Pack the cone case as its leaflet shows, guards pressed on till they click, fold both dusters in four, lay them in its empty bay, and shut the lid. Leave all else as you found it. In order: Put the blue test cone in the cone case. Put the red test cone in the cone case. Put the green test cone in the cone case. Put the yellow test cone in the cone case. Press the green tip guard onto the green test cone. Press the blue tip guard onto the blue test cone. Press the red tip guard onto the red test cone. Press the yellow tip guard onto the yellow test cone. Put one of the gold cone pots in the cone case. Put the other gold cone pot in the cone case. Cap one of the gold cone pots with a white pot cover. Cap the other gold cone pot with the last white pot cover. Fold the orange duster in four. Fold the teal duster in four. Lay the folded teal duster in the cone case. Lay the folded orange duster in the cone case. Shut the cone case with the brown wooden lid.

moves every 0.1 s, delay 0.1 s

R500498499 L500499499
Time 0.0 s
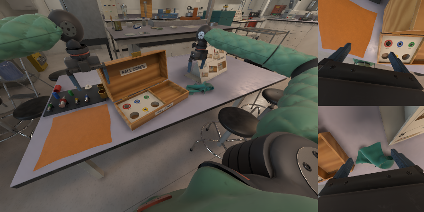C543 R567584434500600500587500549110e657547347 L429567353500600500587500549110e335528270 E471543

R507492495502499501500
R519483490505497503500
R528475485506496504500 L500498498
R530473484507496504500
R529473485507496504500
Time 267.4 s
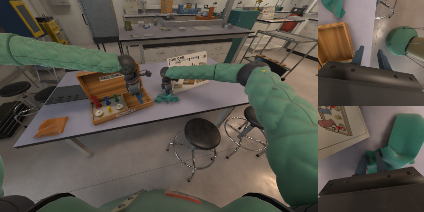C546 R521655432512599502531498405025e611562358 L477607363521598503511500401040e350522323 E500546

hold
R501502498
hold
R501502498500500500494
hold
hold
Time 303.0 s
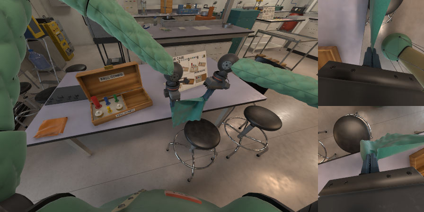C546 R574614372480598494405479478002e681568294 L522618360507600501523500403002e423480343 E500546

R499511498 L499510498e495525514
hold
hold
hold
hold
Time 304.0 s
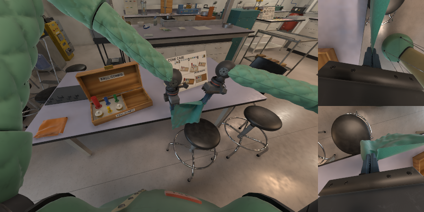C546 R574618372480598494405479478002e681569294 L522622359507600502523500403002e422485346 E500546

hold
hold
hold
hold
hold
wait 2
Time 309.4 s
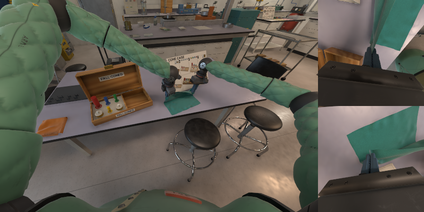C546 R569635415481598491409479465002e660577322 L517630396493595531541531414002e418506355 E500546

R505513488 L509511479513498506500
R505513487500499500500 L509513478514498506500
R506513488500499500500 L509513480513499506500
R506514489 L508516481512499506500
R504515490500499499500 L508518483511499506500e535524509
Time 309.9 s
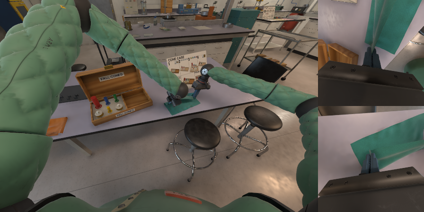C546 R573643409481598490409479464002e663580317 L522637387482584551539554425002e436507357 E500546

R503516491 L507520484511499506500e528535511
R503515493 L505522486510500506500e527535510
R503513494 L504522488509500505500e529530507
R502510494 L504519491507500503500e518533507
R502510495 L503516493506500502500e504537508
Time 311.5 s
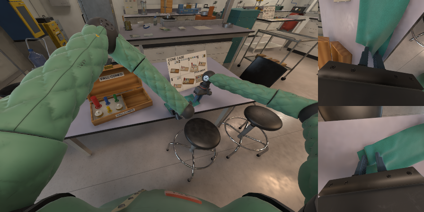C546 R578652407482598490409479463047e666582313 L524648382474571566533570437036e446524362 E500546

R506482503500500500500 L504488488
R504480501e498492505 L506488484
R503481501e498494504 L506489484
R501486501e497498504 L504493489
Re496503504
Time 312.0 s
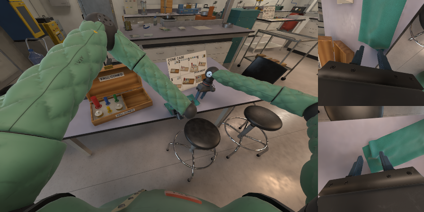C546 R581644409481598491409479463048e667579313 L527644376474571566533571437040e448522362 E500546

L499499499
hold
R500498499501500499500 L499498499
R499496498506501496500 L500494501496503500500
R497494497511502493500 L501490503492505499500
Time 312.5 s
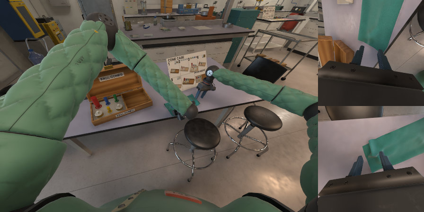C546 R581644409482598492409481463048e667579312 L527644376474571565533570437040e447522361 E500546

R495492496514503492500 L501486505488508499500
R496493497513506492500 L501484505486510499500
R497495498507519495500 L501482507485511498500e472490497
R499498499501533500500 L503483508485511498500
R499499500498540504500 L505485513485512498500
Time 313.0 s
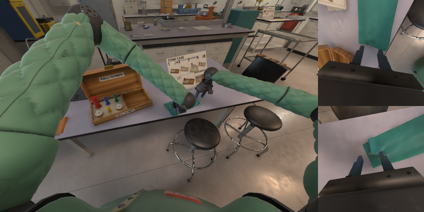C546 R580641408495599511402497480048e669578310 L528637379485585551522553418040e433515360 E500546

R500499500498541505500e497507502 L507489515486514499503
R499498499498542505500 L508492519488515499500
R499498498498542504500 L510494520489516499500
R499498499497541504500e496507503 L510496522490516499500
R499498499497542505500 L511498523491516499500
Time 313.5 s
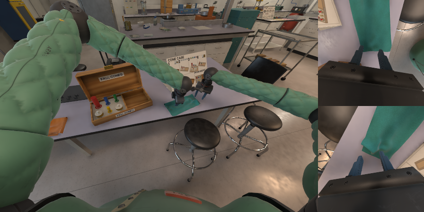C546 R580642408495599511415490551048e669580309 L533633389497595533500533405043e425517360 E500546

R500498499498542505500 L512499524491517499500e500520505
R499499499498541504500 L512499523491517499500e502522505
R499498499498541504500 L511498525491517499503e504526506
R499498499498541504500 L511499524491517498500e506530507
R499498499498542505500 L512499525492517498500
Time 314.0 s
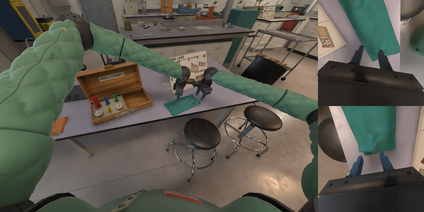C546 R580642408494599511473488596048e669583309 L539632402505599516472516406043e425526362 E500546

R499498499498542505500 L512500524492517499500
R499498499497542505500e495507504 L513500524492517499500
R499498499497541504500 L514500523493517499500
R499498499498541504500 L516501523494518499500
R499499499498541504500 L519503522495518500503
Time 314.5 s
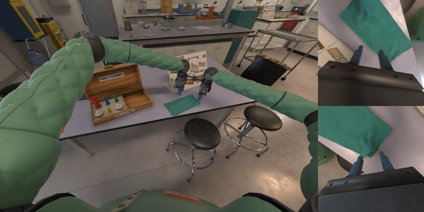C546 R580642408494599511546493588048e668586308 L546633415510600499444504417046e432540364 E500546

R499498499498541505500 L525506521496518500500e546529502
R499498499498540505500e495506504 L529509520497519500500e554529499
R500498498498526503500 L533511520499519500500e558530498
R499497499 L533512517501518500500e559531495
R498498499500501500500 L529510514501516500500e554529492
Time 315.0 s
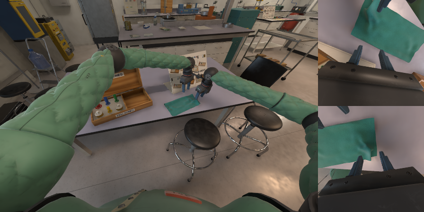C546 R580641408494599511588500547048e668587308 L560638426507599489420499440049e455551364 E500546

L522508511501513499500e546524492
R499498499 L512503506e531518494
L503500501501502500500e519512496
hold
L499497499501500500500
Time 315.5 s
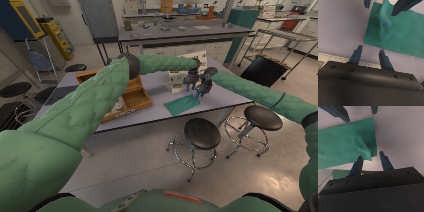C546 R580641408494599511588500547048e667587308 L568641430506599488412500453049e464555363 E500546

R500500499 L500500499
R500509497500501501500 L503509497499501501500
R500519494501502503503 L505519494497502502500
R500525493501503504500 L507525491497502502500
R500525493501503504500 L506524492497502502500
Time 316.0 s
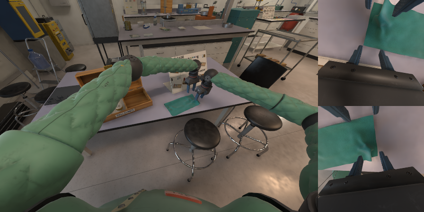C546 R580647407492599511589502546051e669590305 L570647429504599486411497454049e469561362 E500546

R499517495500501503500 L504516495
R499510497 L500510497e522515494
R499504499 L498505499500500500500
R499504499 L499504499
R500503499
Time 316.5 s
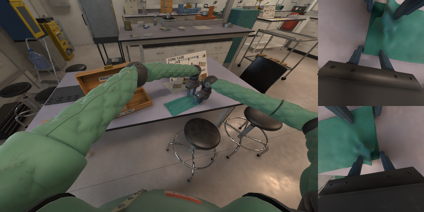C546 R580655405488599511589505544051e669593303 L571655428502599483411495456049e473565360 E500546

L499501498
hold
hold
R499502499500500500493 L498501498500500500495
R498502498500500500487 L497501497500500500489
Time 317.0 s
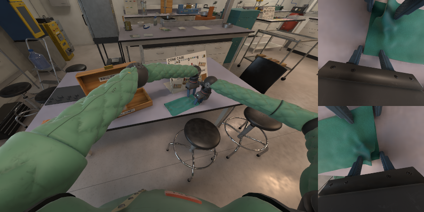C546 R581655406489599512589504544045e669593304 L571655428503599484411496455048e473565361 E500546

R496502497
R494502497499500501491 L496501496499500501492
R494502496499500501490 L495501496
R495502497500500500494 L494501496499500501493
R494502496 L494501496
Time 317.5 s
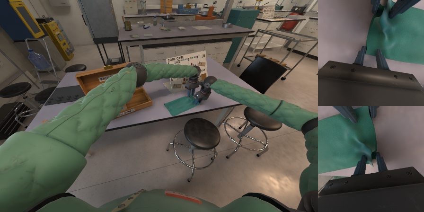C546 R579655405489599512589505544023e668593304 L570655427503599484411495455024e471565361 E500546

R495502497500500500494 L494501497500500501493
R496502497 L495501497
R497502498500500500494 L496501498500500500494
R496502498 L496501498
R496502498499500500496 L496501498500500500496
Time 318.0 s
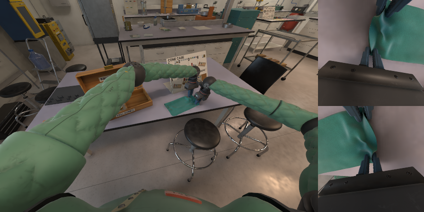C546 R578655405489599512589505544011e668593304 L569655427503599484411495456011e469564362 E500546

R496502497 L496501497
R496502498500500500495 L496501497500500500495
R496502497 L496501497
R496502497 L496501497
hold
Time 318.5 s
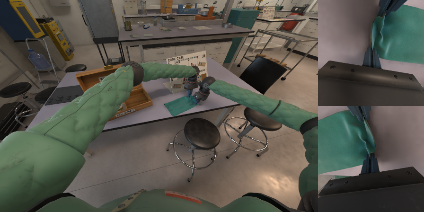C546 R577655404489599512589505544002e668594305 L568655426503599484410495456002e467564362 E500546

hold
hold
R498497498500500499500 L498496498500500499500
R497491498501500498500 L497490498501500498500
R496484498502500496500 L495482498502500496500e492496502
R495478496503500495500 L494477496502500495500e489492503
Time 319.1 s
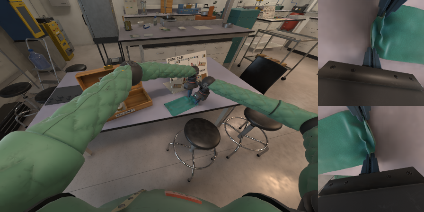C546 R576653403490599513590503544002e668593305 L567653425504599485410497456002e463561363 E500546

R493477496503500495500 L493477495502500495500e487492502
R492478495502500495500 L493478495502500495500
R491479496502501495500 L492479496502500495500
R491480496502500495500 L492480496502500495500
R493482496502500496500 L492482496502500496500
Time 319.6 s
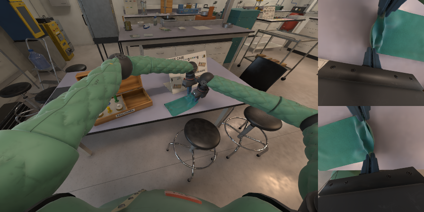C546 R573643402499598517590493544002e667590308 L564643424513599489411507456002e451555365 E500546

R494486496501500497500 L493485496501500497500
R496491497 L496491497
hold
hold
hold
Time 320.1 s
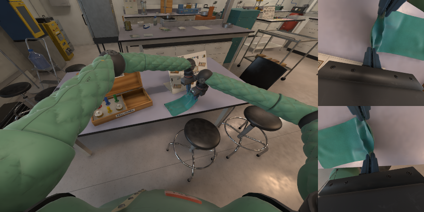C546 R571638401502598518589490544002e666589309 L562638423516598490411510456002e447553365 E500546

hold
R499498499
R498497498 L498497498501500499500
R493493496501500498500 L493493496502500498500
R487488493502500496500 L487489493502500496500e484497501
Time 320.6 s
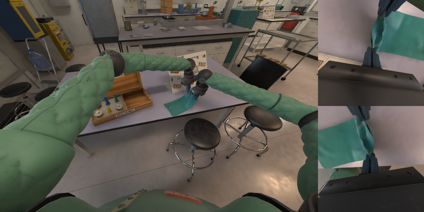C546 R570638400503598519589489544002e666589310 L561638422517598491411512456002e444552365 E500546

R482484490503500495500e490498514 L481484490502500494500
R478483488503500494500e489497516 L478482488503500493500
R476484488503500493500 L476484487504500492500
R475489487503500492500 L475488486504500491500
R475493487504500491500 L474492486504500490500
